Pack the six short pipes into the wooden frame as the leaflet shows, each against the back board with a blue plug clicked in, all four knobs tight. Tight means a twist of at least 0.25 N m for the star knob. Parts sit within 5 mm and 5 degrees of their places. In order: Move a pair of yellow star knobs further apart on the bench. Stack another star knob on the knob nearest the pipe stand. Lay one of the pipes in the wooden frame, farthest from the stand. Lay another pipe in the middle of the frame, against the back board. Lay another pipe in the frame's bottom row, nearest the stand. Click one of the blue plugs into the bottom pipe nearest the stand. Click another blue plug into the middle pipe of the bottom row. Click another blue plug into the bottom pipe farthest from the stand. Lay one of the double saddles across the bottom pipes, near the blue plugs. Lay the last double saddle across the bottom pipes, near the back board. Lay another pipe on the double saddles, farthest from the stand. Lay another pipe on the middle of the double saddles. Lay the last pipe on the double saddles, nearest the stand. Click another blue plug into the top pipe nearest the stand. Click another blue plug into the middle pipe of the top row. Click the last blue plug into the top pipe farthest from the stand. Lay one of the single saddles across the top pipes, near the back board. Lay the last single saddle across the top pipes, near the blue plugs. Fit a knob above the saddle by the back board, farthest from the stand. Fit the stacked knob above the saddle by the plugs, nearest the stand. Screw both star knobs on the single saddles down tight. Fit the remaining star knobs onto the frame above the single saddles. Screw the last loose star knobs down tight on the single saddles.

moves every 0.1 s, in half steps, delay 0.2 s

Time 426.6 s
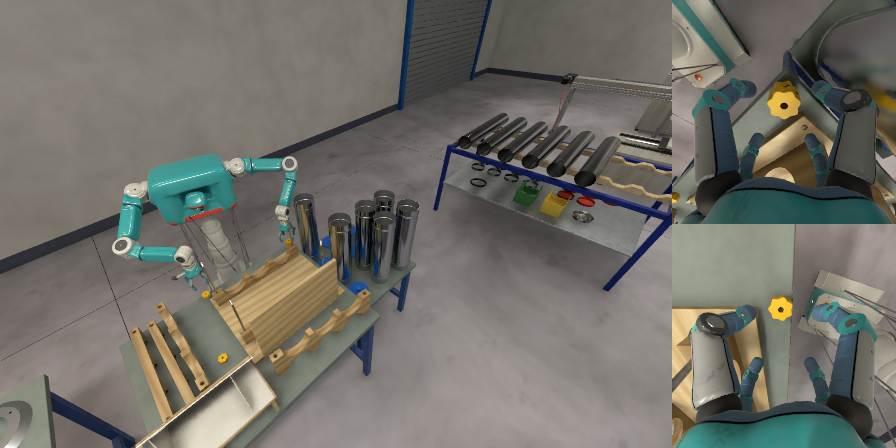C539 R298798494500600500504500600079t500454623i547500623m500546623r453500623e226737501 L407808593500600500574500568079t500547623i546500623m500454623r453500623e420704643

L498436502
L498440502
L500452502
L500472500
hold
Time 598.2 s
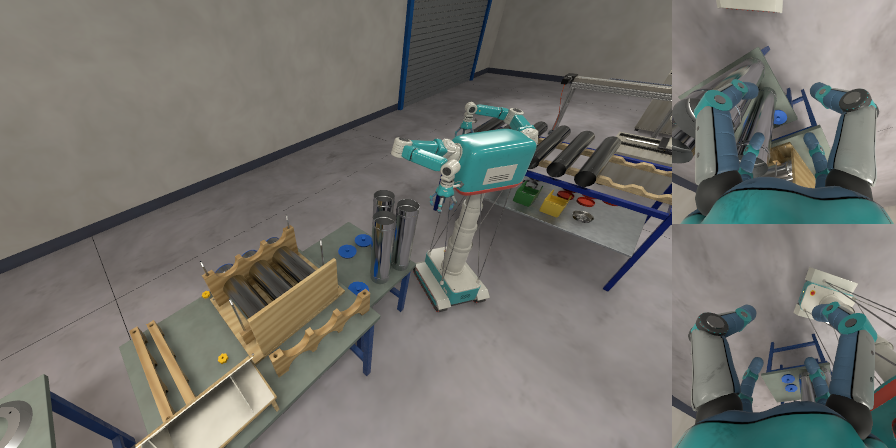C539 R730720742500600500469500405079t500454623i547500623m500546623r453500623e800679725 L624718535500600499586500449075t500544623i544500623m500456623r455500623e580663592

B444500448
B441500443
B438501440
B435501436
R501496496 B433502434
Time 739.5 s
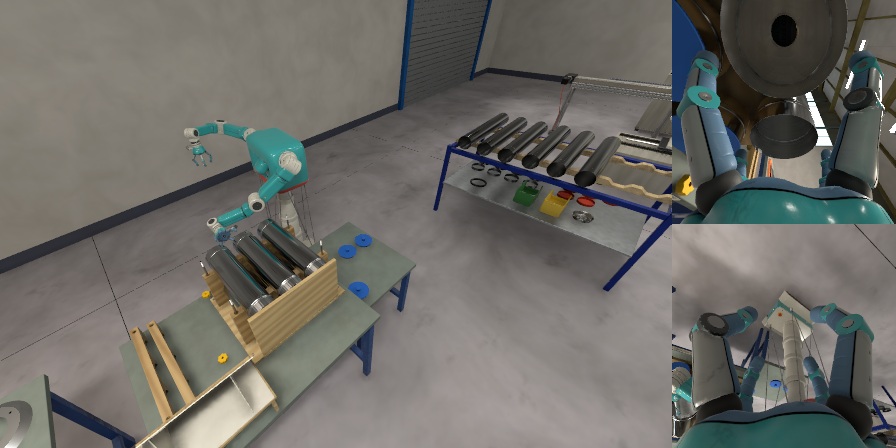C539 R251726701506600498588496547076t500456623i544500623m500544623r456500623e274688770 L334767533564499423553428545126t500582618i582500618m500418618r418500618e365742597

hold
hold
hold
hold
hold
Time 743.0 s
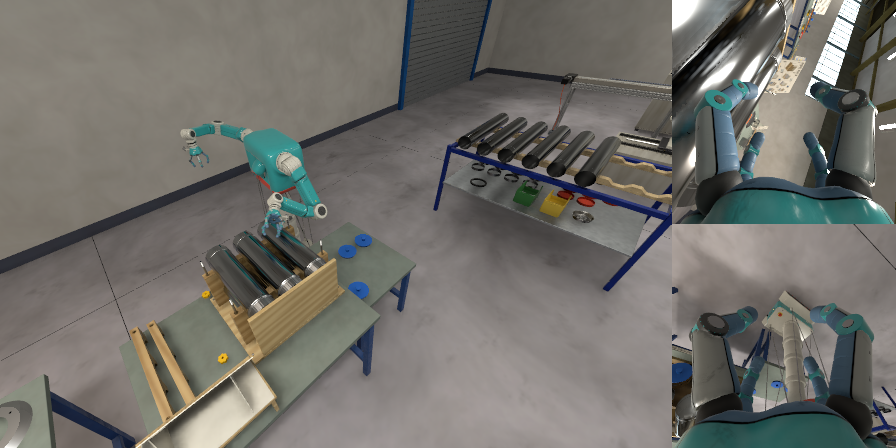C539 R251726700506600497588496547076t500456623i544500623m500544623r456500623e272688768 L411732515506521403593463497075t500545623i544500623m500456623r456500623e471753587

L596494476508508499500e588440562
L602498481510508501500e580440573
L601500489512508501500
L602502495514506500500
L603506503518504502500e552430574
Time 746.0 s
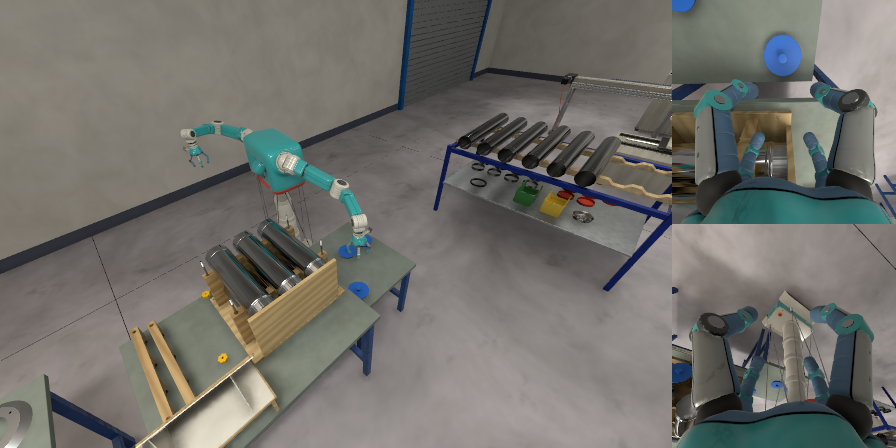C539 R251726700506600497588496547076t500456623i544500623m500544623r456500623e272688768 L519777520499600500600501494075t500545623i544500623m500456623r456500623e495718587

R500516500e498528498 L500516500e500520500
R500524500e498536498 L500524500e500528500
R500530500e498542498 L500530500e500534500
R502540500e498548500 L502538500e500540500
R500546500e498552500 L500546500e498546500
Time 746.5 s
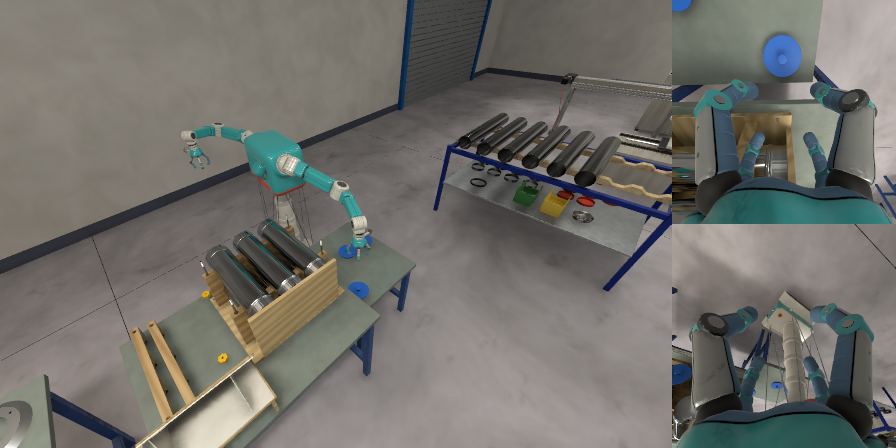C539 R251730700506600497588496547076t500456623i544500623m500544623r456500623e271696768 L519782519499600500600501494075t500545623i544500623m500456623r456500623e495724587

R500552502e498556500 L500554500500500498500e496550499
R500548500e498550500 L500548502e496544500
R500534500e498536500 L500532502e498534500
R500528500e500530500 L500528500e500530498
R500530502e498534500 L500532500e500532498
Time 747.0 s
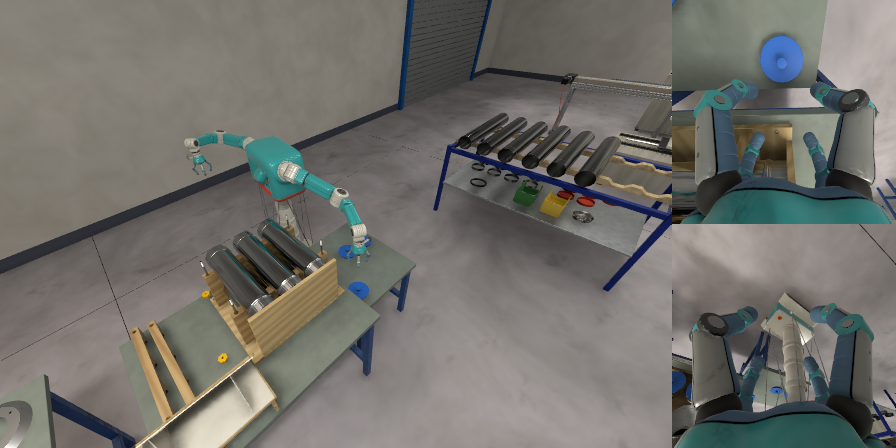C539 R251745700506600497588496547076t500456623i544500623m500544623r456500623e271709768 L519796520500600500600500494075t500545623i544500623m500456623r456500623e495736587

R500532500e498538500 L502532500e500534498
R502534500e498540498 L500532500e500536498
R502534500e498540498 L500532500e498536498
R500530500e498536498 L500530500e498534498
R500532500e498534500 L500532500e498532498
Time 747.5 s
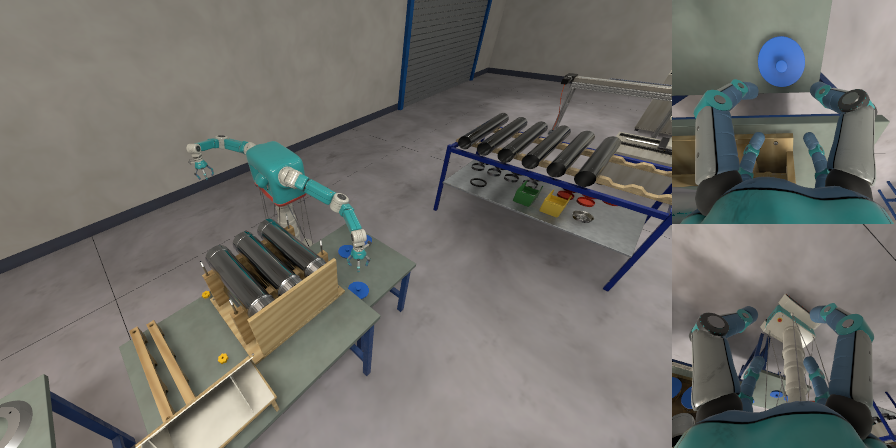C539 R251754700506600497588496547076t500456623i544500623m500544623r456500623e271719768 L519805519500600500600500494075t500545623i544500623m500456623r456500623e494745587

R500530502e498534500 L500532502e500532498
R500528502e498534500 L500530502e500532500
R500532500e498534498 L500530500e500534498
R500538500e498538498 L500536500e498538496
R500534500e498538498 L502534500e498534496
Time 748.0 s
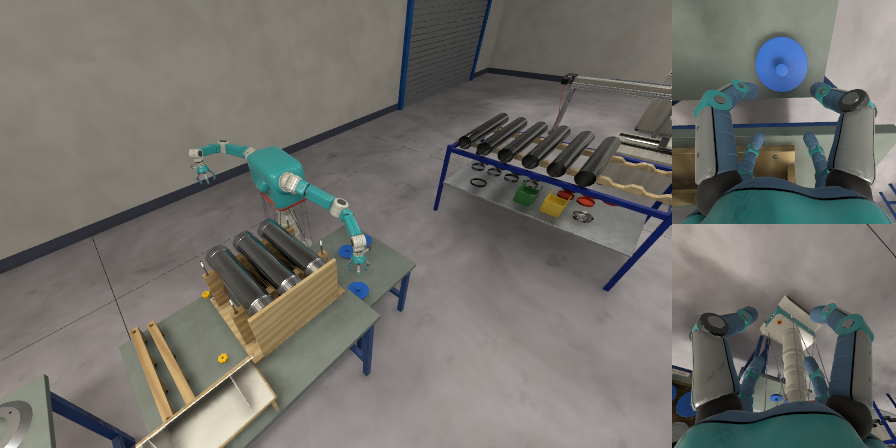C539 R251762700506600497588496547076t500456623i544500623m500544623r456500623e270729768 L519814520500600500600500494075t500545623i544500623m500456623r456500623e494754587

R500532500e498536498 L502532500e498532498
R502532500e498536498 L500532500e498534498
R502534500e498536500 L500534500e498534498
R500532502e498536500 L500532500e498534498
R500530502e498536498 L500530502e498536500
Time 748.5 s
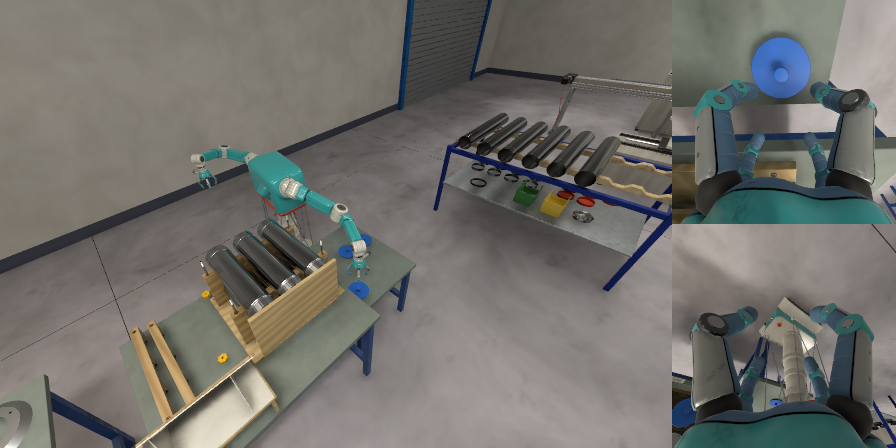C539 R251773700506600497588496547076t500456623i544500623m500544623r456500623e270739768 L519824519500600500600500494075t500545623i544500623m500456623r456500623e493764587

R500532500e498536498 L500532502e498536498
R500534500e498536498 L500534500e498534496
R500534500e498536500 L500534500e498534496
R500534500e498536500 L500534500e498534498
R500534500e496538500 L500534500e498536496
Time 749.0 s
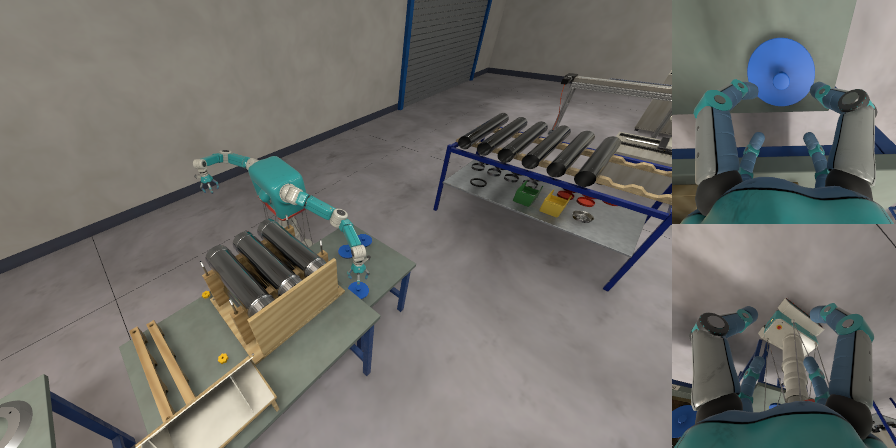C539 R251782700506600497588496547076t500456623i544500623m500544623r456500623e269749768 L519834520500600500600500494075t500545623i544500623m500456623r456500623e492773586

R500536500e496540500 L500536500e496538497
R502534502e498538500 L500536500e496536497
R502526502e498534500 L500530502e498532498
R500518500e496528499 L500520502e500528500
R500508500e496520499 L500510500e500518500
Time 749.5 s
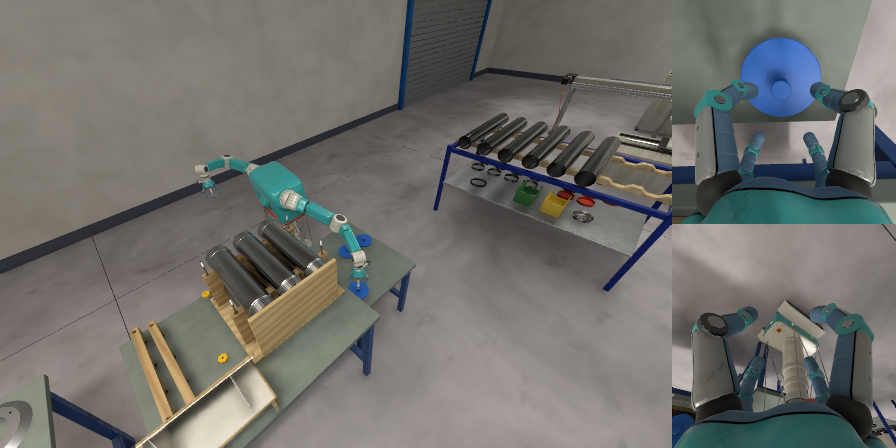C539 R251792700506600497588496547076t500456623i544500623m500544623r456500623e269759768 L519844519500600500600500494075t500545623i544500623m500456623r456500623e491783586

hold
hold
hold
hold
hold
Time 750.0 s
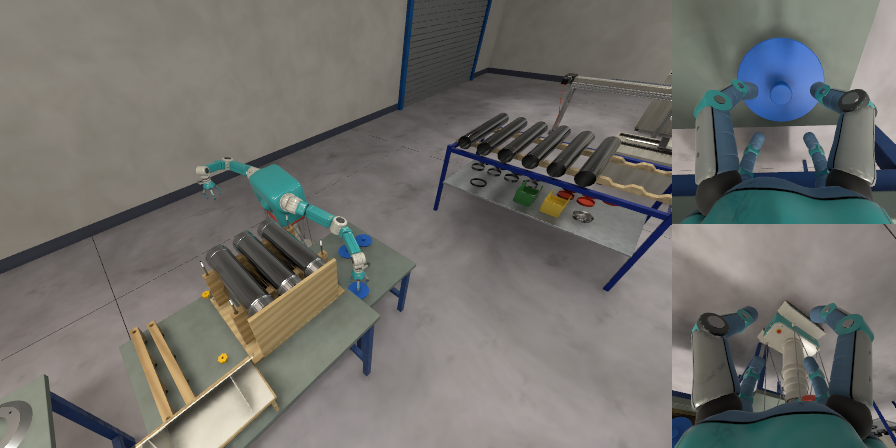C539 R251794700506600497588496547076t500456623i544500623m500544623r456500623e268762768 L519846519500600500600500494075t500545623i544500623m500456623r456500623e491785586

L501518506500498502500t500494500i494500500m500506500r506500500
L501536512t500488500i488500500m500512500r512500500
L503542512t500488500i488500500m500512500r512500500
L503542506t500487500i488500500m500512500r512500500
L500540504t500487500i488500500m500512500r512500500
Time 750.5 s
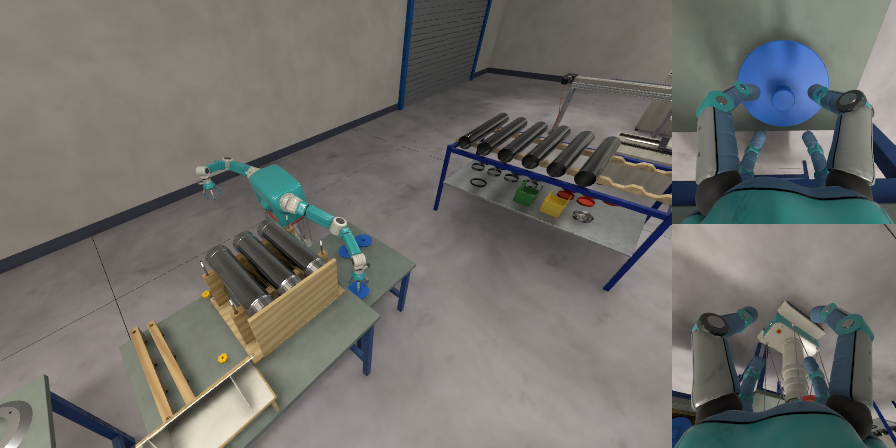C539 R251794700506600497588496547076t500456623i544500623m500544623r456500623e268762768 L519851521499600500600501495061t500537624i537500623m500463623r463500623e491788587

L500534502t500487500i488500500m500512500r512500500
L500520500t500487500i488500500m500512500r512500500
Li488500500m500513500r512500500
Lt500498500i495500500m500506500r506500500
Lt500501499i494500499m500501499r500500499
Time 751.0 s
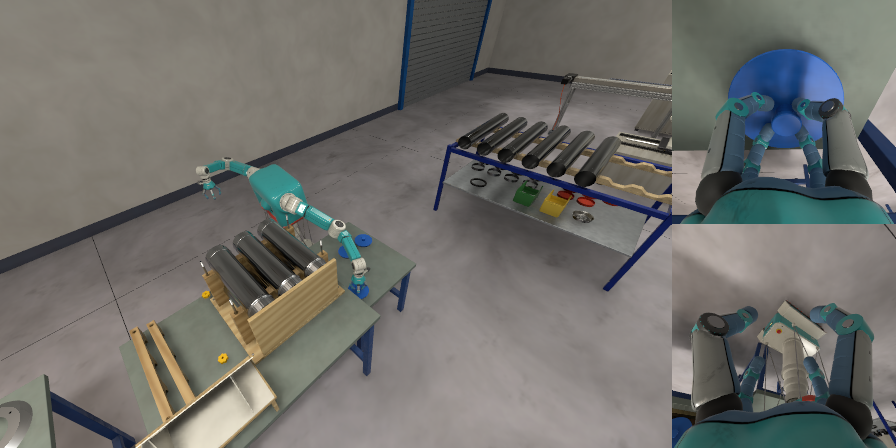C539 R251794700506600497588496547076t500456623i544500623m500544623r456500623e268762768 L519860522499600500600501495025t500518624i521500623m500479624r479500623e489792585

Lt500491496i492500496m500510495r510500495
Lt500481491i479500488m500524487r524500487
Lt500474484i470500478m500533477r534500477
Lt500480488i475500484m500528482r528500483
hold
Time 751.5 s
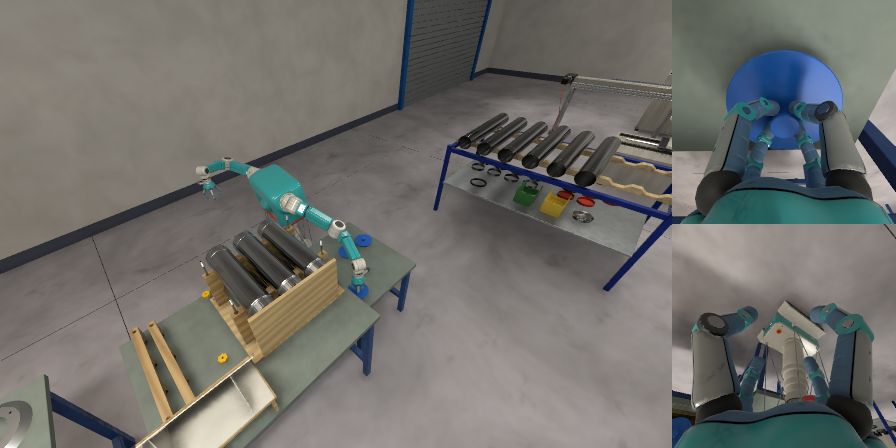C539 R251794700506600497588496547076t500456623i544500623m500544623r456500623e268762768 L519860522500600500600500495019t500515623i515500622m500483623r482500623e489792585

Lm500528483
hold
R500492500 L500492500
R500482502e500490500 L500484500e502486500
R500472502e502480500 L500474500e502476500
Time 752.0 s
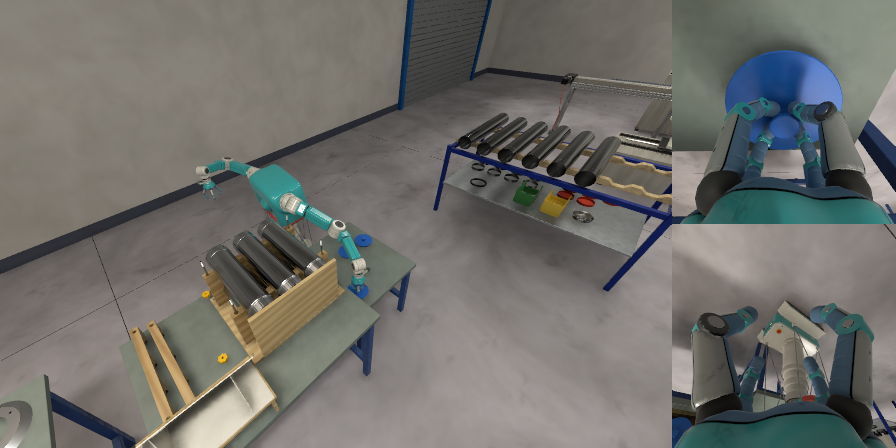C539 R251794700506600497588496547076t500456623i544500623m500544623r456500623e268762768 L519860522499600500600501495019t500515623i515500622m500483623r482500623e489792586

R502464500e502472500 L502466500e502468500
R502458500e502470498 L500458500e504462501
R500450500500500502500e502464498 L500448500e507456505
R500448502e502462498 L500448502e507456505
R500452500e502462498 L500452502e504458503
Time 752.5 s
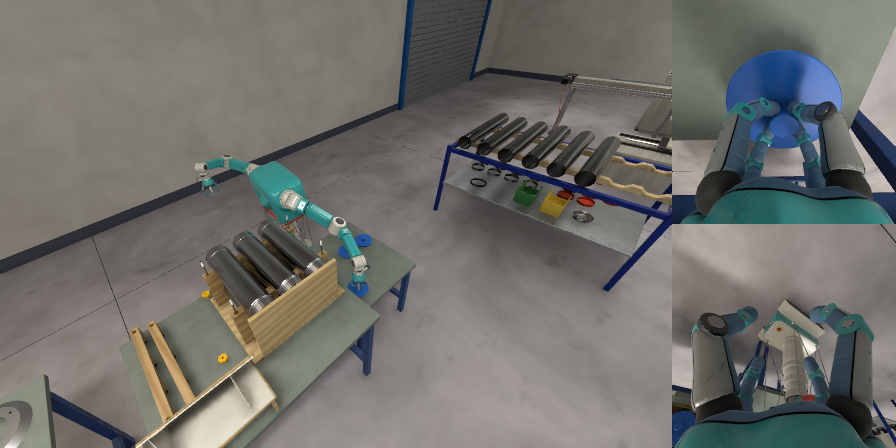C539 R251785700505600497588497547076t500456623i544500623m500544623r456500623e268754767 L519851521499600500600501495019t500515623i515500622m500482623r482500623e490782586

R500454500e502460498 L500452500e504458501
R500456500e502462498 L500454500e504458501
R500458500e502464500 L500460500e502460502
R500458500e502464500 L500460500e502460502
R502456500e502462500 L500456500e504460501
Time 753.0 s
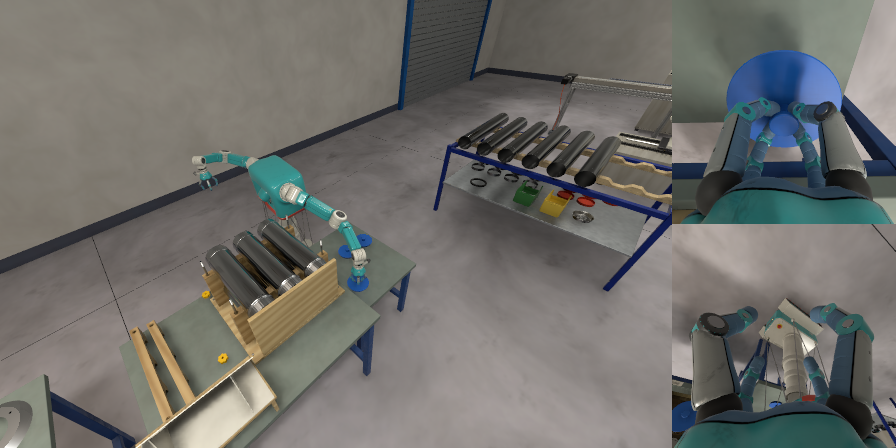C539 R251771700505600497588497547076t500456623i544500623m500544623r456500623e269743766 L519837521500600500600500495019t500515623i515500622m500482623r482500623e491770587

R502462500e502466500 L500460500e502464502
R500462500e502466500 L500460502e502464502
R500458500e502464500 L500456502e502460502
R500454502e502460500 L502454500t500481489m499529482e502458500
R500458502e502462500 L502458500e502460500
